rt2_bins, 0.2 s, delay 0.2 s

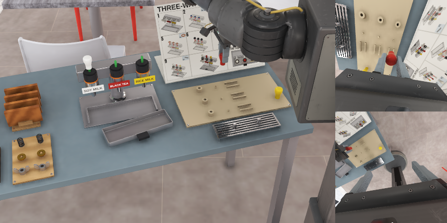R 457 -7 447, 0 0 -100, 0 -100 0, 110. L 536 293 150, 1 0 -100, 97 25 1, 28. Base. Camera -840 465 1131, 74 2 -67, 0 -100 -3

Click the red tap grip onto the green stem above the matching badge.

0 128 128 128 128 128 128 0 118 160 144 128 128 128 255 128 128 128
